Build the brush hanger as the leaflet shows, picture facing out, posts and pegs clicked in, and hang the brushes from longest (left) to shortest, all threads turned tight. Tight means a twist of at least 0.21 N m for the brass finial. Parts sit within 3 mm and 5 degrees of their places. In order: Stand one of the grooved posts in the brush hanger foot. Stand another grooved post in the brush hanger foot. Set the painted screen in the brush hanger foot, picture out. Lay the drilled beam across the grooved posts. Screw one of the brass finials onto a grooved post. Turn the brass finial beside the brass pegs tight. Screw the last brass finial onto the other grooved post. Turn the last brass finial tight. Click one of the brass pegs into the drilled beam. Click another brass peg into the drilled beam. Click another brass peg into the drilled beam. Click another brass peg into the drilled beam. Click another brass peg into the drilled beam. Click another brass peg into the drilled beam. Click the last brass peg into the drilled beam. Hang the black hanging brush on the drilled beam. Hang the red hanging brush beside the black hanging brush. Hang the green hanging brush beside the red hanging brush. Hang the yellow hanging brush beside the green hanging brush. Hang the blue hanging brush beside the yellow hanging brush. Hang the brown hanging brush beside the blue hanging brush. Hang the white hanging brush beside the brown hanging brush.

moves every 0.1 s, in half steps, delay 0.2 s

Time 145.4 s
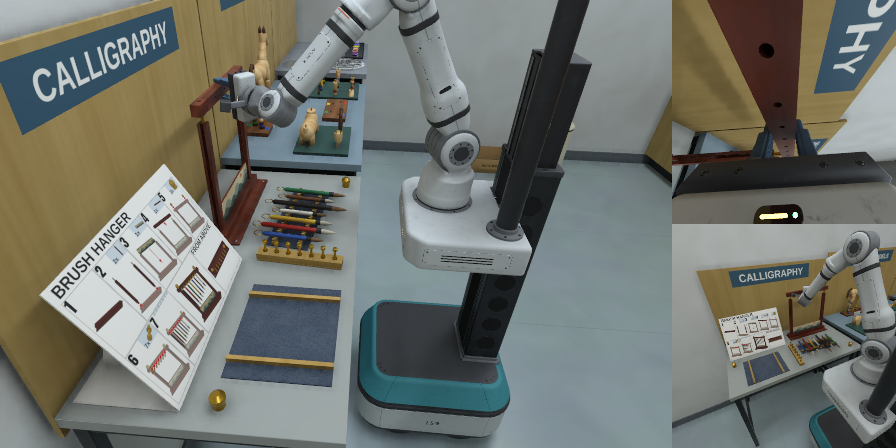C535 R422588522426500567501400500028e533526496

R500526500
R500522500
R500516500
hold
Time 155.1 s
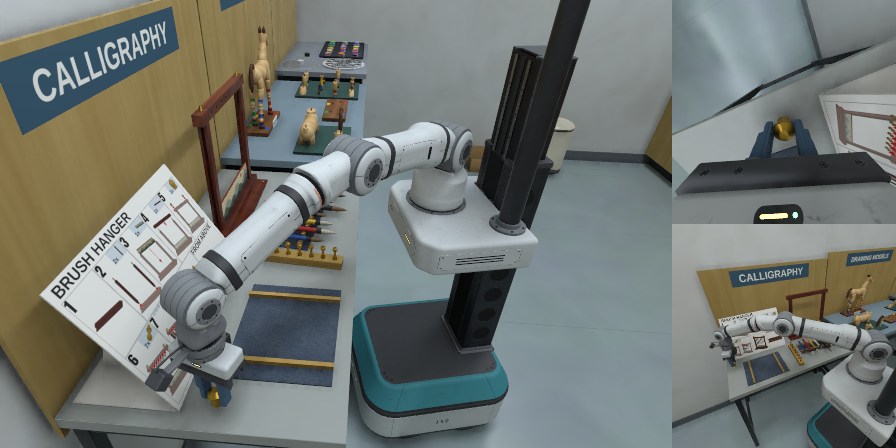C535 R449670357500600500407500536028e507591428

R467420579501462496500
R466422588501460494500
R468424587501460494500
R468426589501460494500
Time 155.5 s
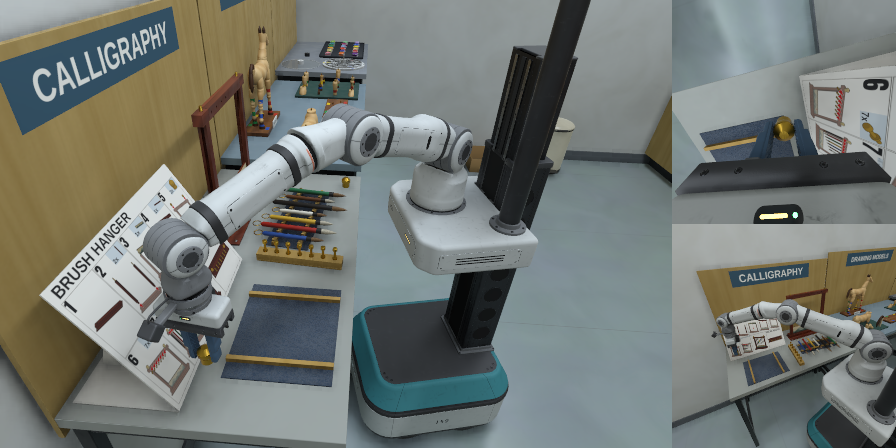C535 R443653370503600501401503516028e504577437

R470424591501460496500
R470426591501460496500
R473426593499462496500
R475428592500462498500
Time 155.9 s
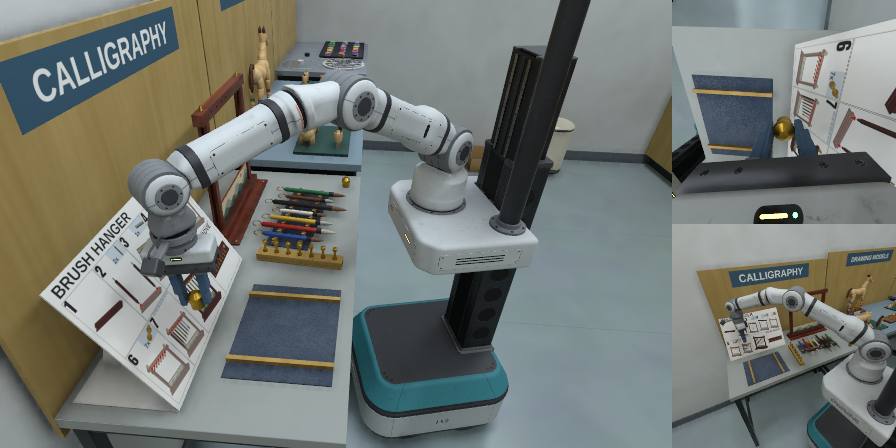C535 R436637390507600503401507485028e503565447

R477428594498460498500
R479428594498460498500
R479428596498462498500
R481428596498462498500
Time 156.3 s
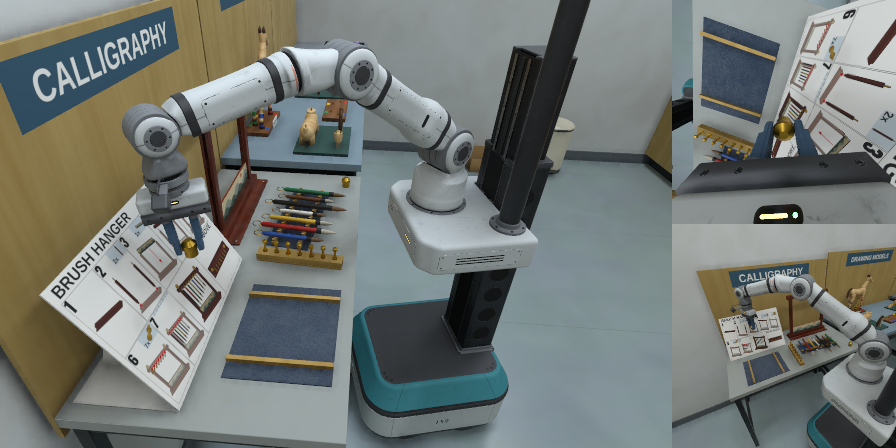C535 R431622409507600504409508458028e504555458

R481430596498460498500
R483432597498460500500
R483432597498462500500
R487430597498462500500
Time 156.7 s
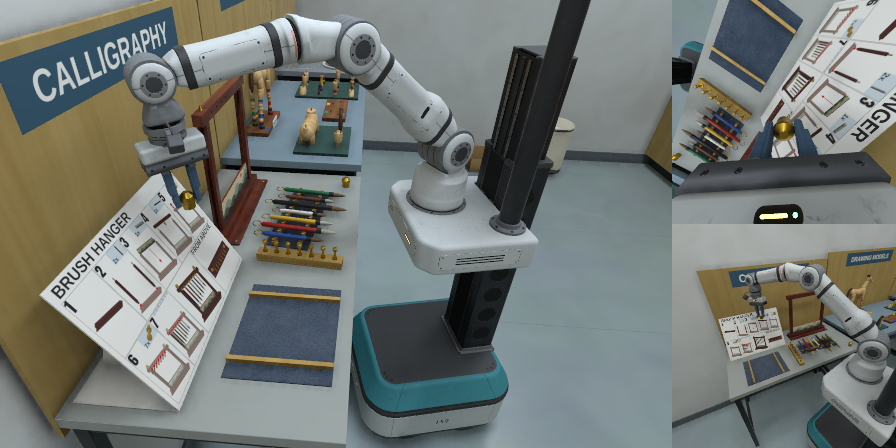C535 R427609428507600504424508435028e505547469

R488432599496462501500
R488432599496462503500
R490432600496462503500
R492434600496460503500
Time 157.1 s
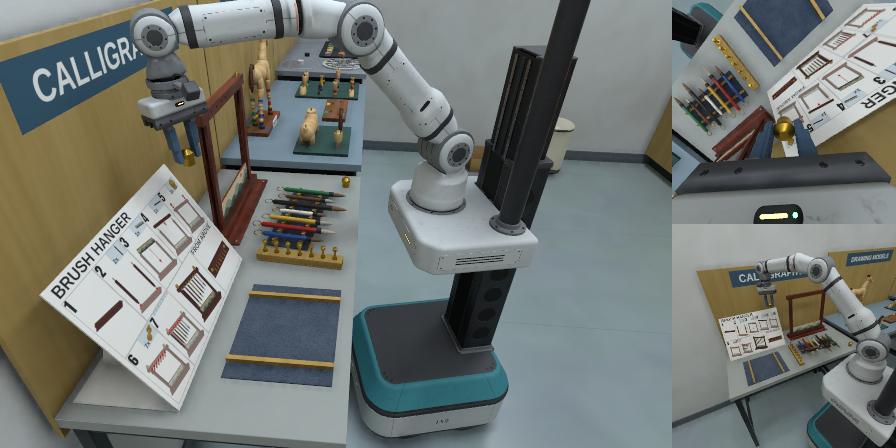C535 R424597446506600503441506420028e508541479

R492436600496460503500
R494436602497462505500
R495444596497464505500
R496458587499466504500
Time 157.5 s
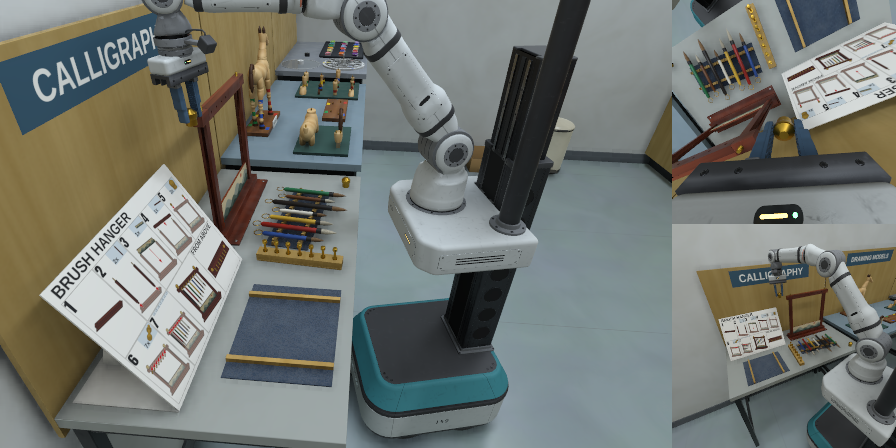C535 R422582468503600501468502405028e510537488

R497480565499474504500
R499502538500484502500
R500512516
R501510504500498500500
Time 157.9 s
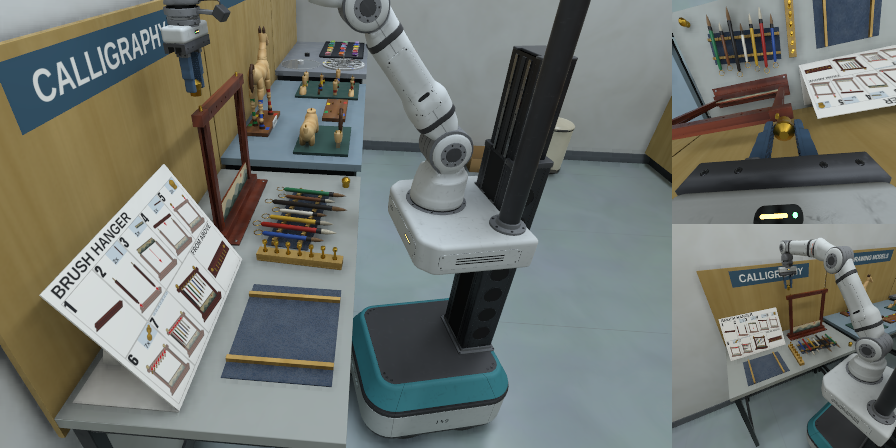C535 R422577481500600500485500401028e513534494

R500504500
hold
hold
R500510500
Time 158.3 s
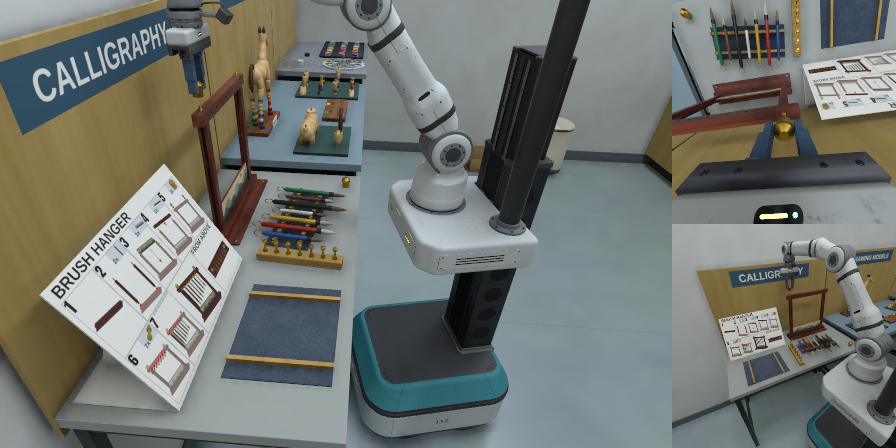C535 R422579483500600500486500401028e513534494

R500520500
R500526500
R500524500
R500520500
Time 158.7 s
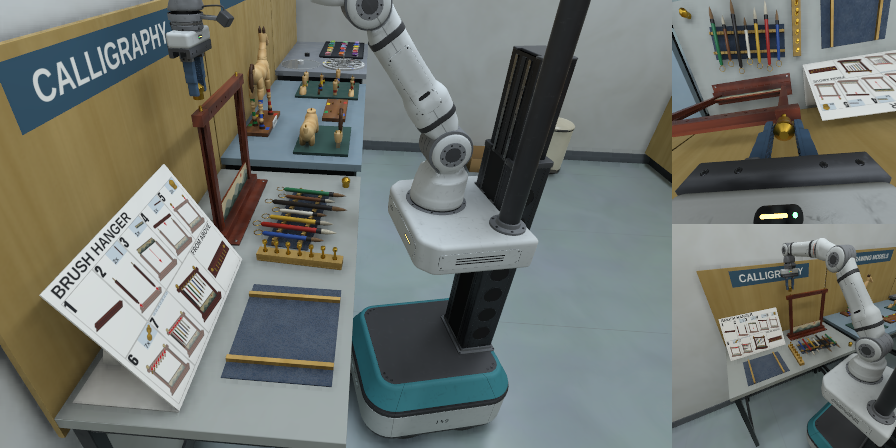C535 R421581483500600500486500401028e513534495

R500514500
R500508500
hold
hold
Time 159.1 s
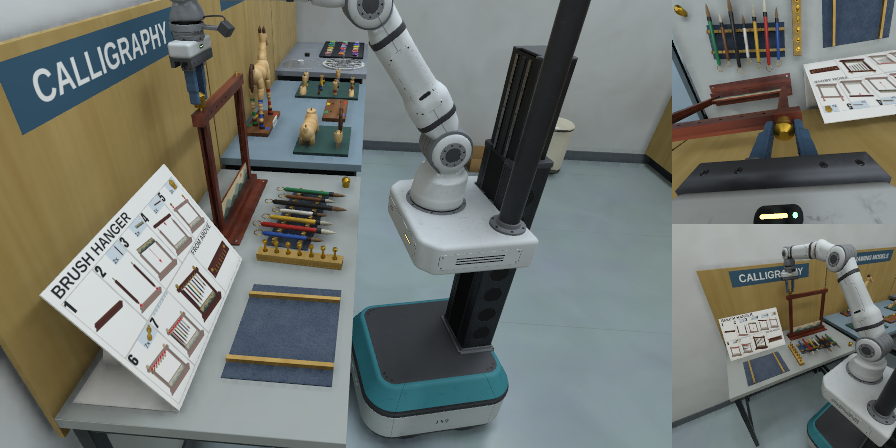C535 R421585483500600500486500401029e513534495

hold
hold
R500502500
R500504500
R500504500
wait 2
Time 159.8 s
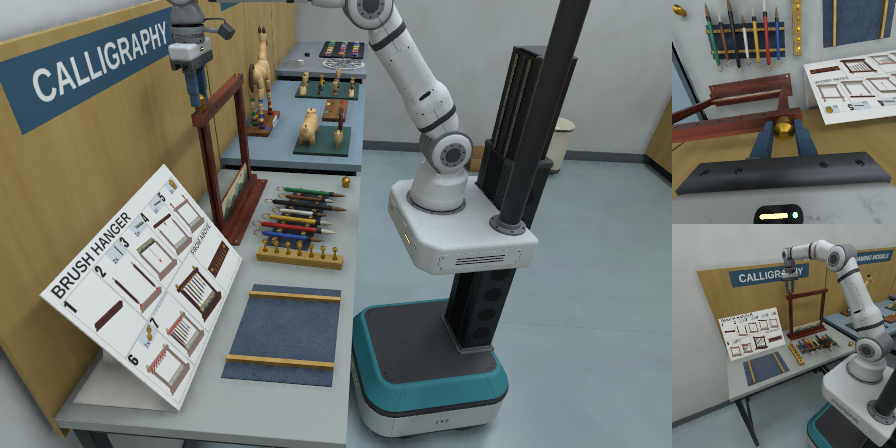C535 R422586483500600500486500401028e514534495

R498502500500546502500
R498502500500592502500
R498502500500618500500
R498502500498620500500
R498502500498620500500
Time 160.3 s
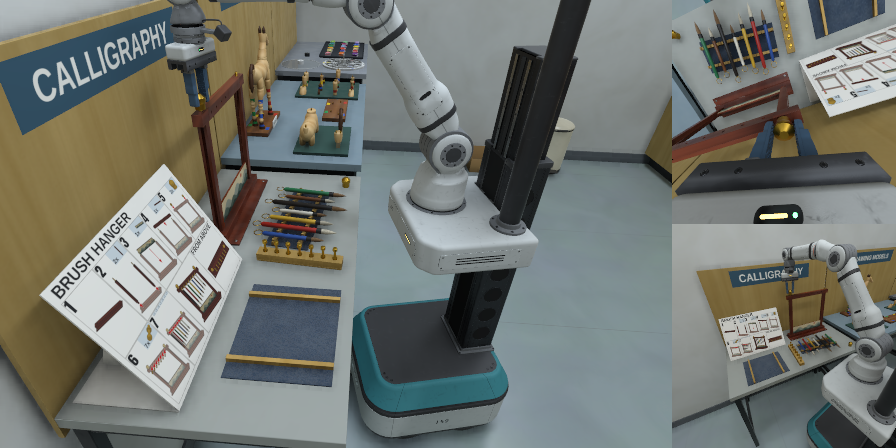C535 R422586483499600500450500414028e514534495

R498502502500620500500
R498502502500618500500
R500502502500618500500
R500502502500620500500
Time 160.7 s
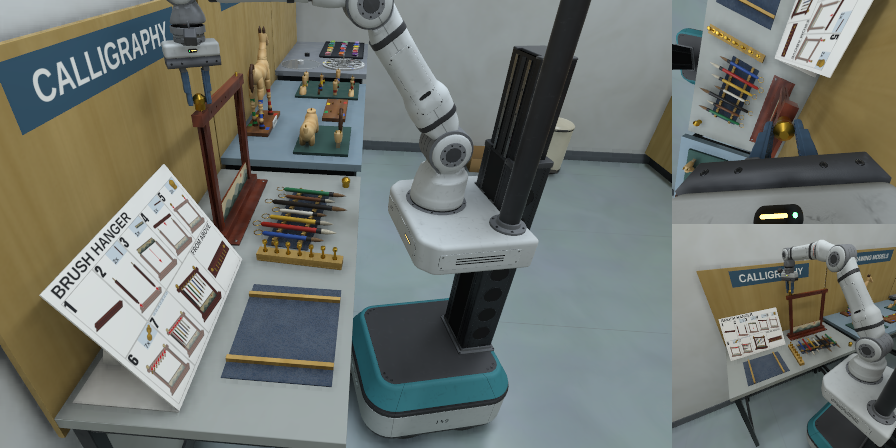C535 R421586483500600500402500478028e514534495

R500502502500620500500
R500502502500620500500
R500502502500620500500
R500502502500620500500
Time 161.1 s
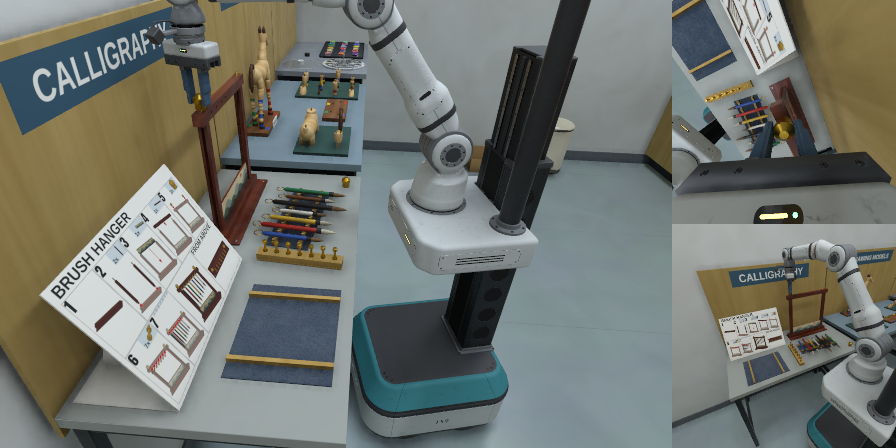C535 R421586483500600500424500565028e514534495

R500502500500618500500
R500502500500618500500
R500502500498618500500
R500502500498620500500
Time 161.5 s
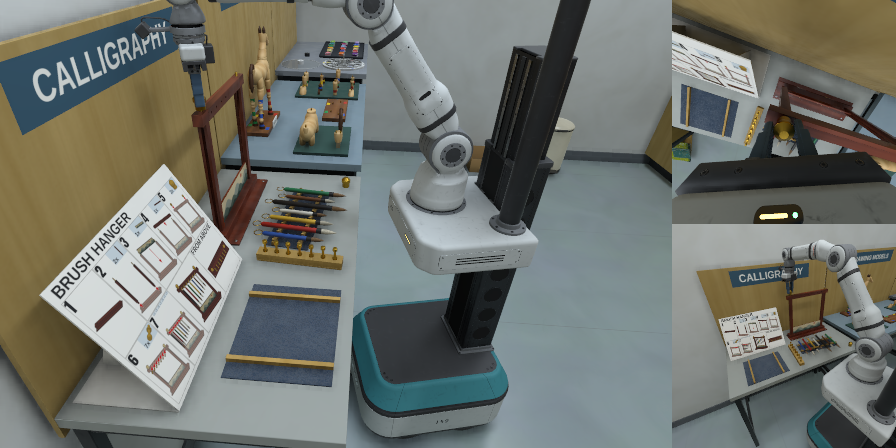C535 R421586483500600500486500599028e514534495

R500502500500620500500
R500502500498620500500
R502502500498618500500
R500502500498618500500
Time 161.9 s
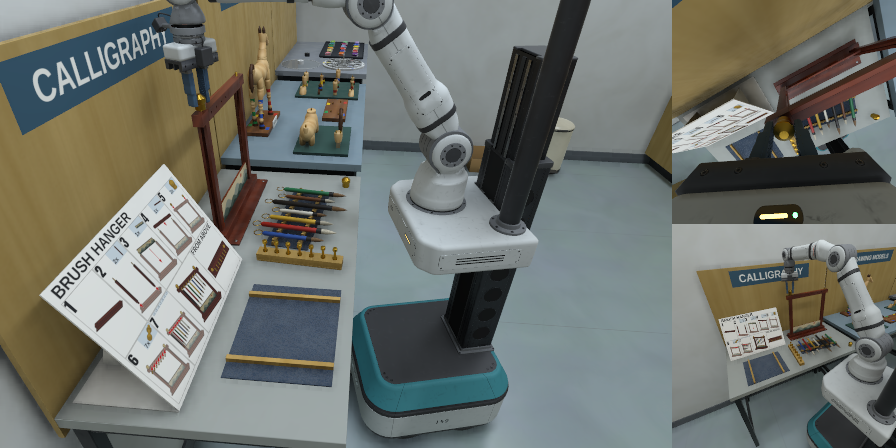C535 R421586483500600500571500571028e514534495

R500502500498620500500
R500502500498620500500
R500500498500620500500
R500500498500620500500
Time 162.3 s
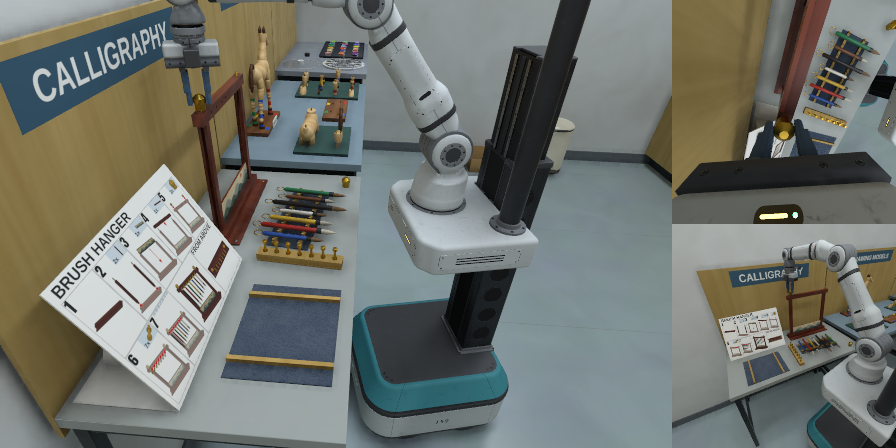C535 R421586483500600500600500497028e514534495

R500500500500620500500
R500500500500618500500
R500500500500610500500
R500500500500574500500
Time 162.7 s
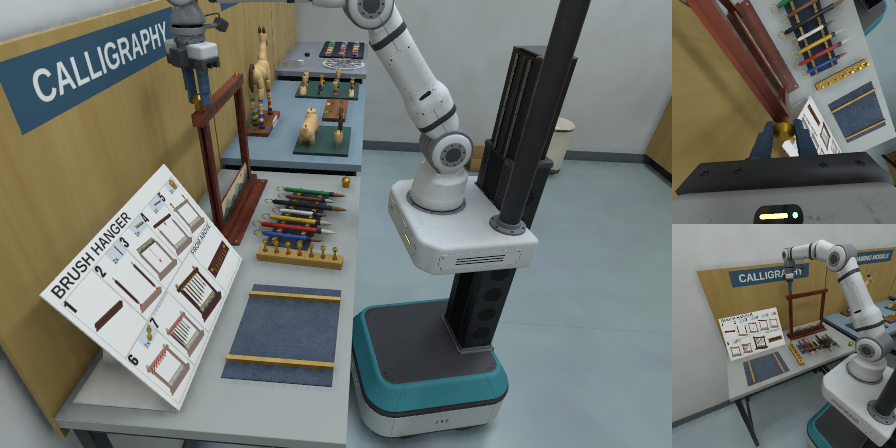C535 R422586483500600500565500424028e514534495

hold
hold
hold
R498500500500500500510
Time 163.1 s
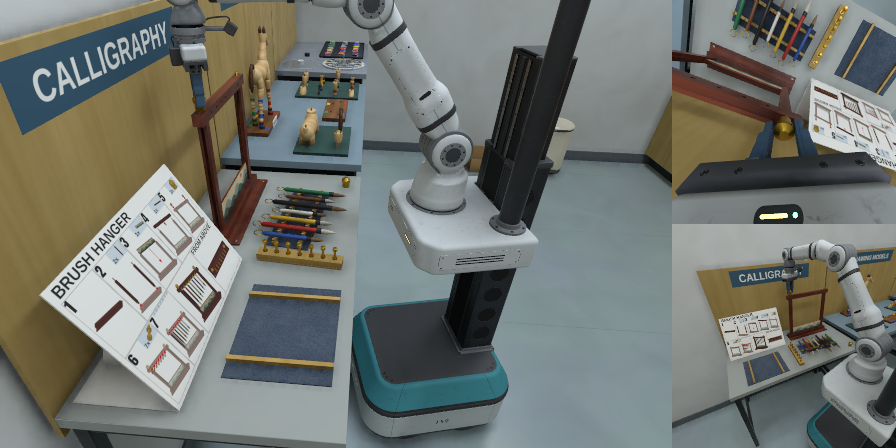C535 R422586483500600500538500407028e514534495

R498500500500500500508
hold
hold
R502500500500476500500
R502500500500432500500
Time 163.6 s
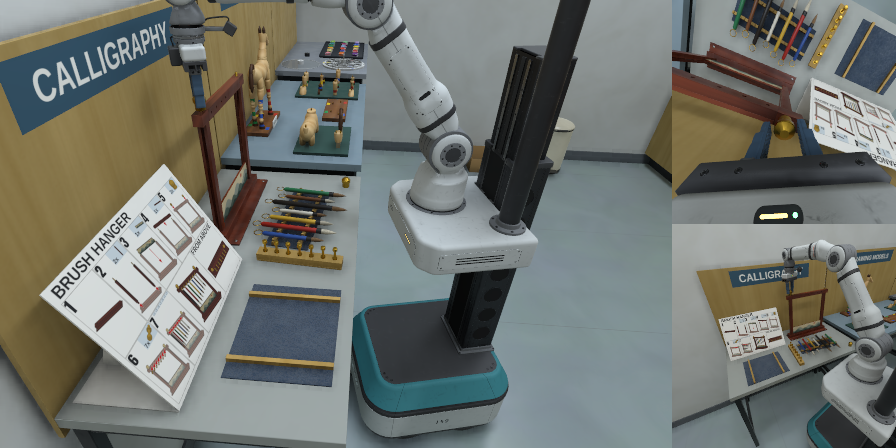C535 R421586483500600500538500407036e513534495

R500500500500396500500
R500500500500382500500
R500500500500382500500
R500500500500382500500
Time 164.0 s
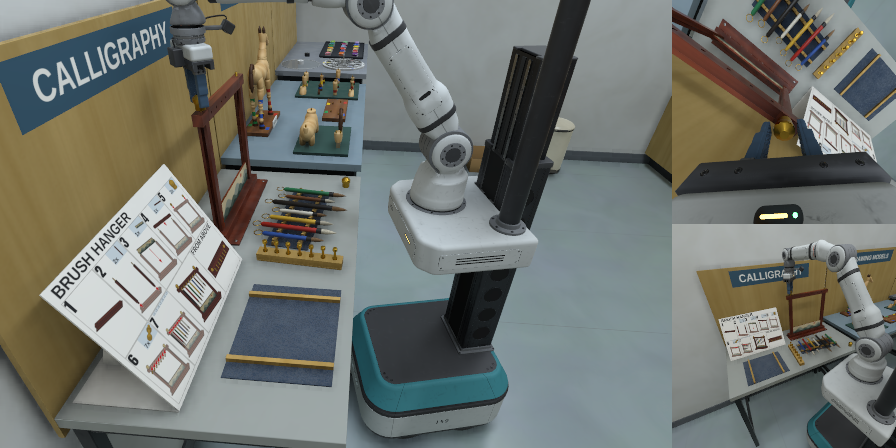C535 R421586483500600500583500445036e514534495

R500498500500380500500
R500500500500380500500
R502500500500382500500
R502500500500382500500
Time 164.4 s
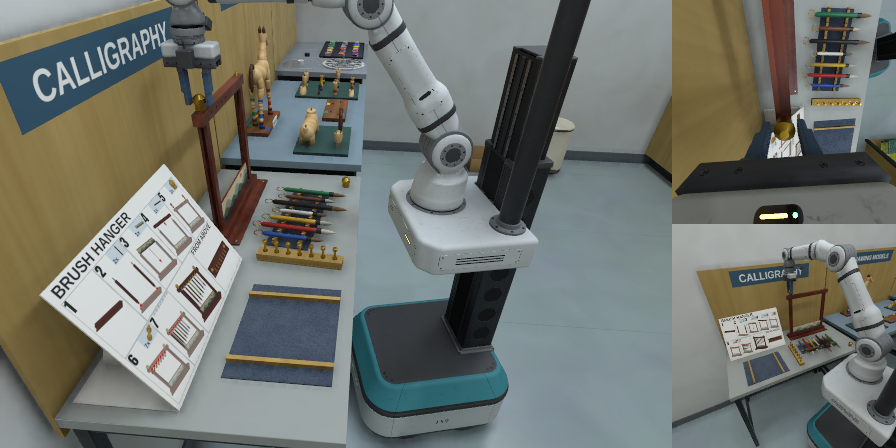C535 R421586483500600500597500524036e514534495

R500498500500380500500
R500500500500380500500
R500500500500382500500
R500500500500382500500
